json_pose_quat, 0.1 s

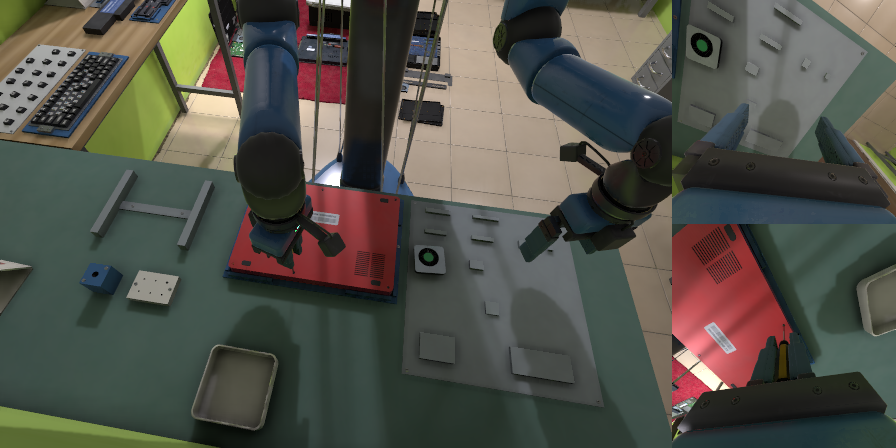R 548 -90 103, 0 0 -100, 96 -27 0, 18. L 480 339 135, 0 0 -100, -30 95 0, 94. Base. Camera 794 19 633, -51 -7 -86, -16 99 2
{"right": {"position": [0.548, -0.090, 0.103], "rotation": [0.000, -0.798, -0.602, 0.001], "gripper": 0.018}, "left": {"position": [0.480, 0.339, 0.135], "rotation": [0.001, -0.151, 0.989, 0.000], "gripper": 0.094}, "base": [0.000, 0.000, 0.000]}

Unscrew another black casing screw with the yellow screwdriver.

{"right": {"position": [0.548, -0.090, 0.102], "rotation": [0.001, -0.918, -0.397, 0.001], "gripper": 0.000}}
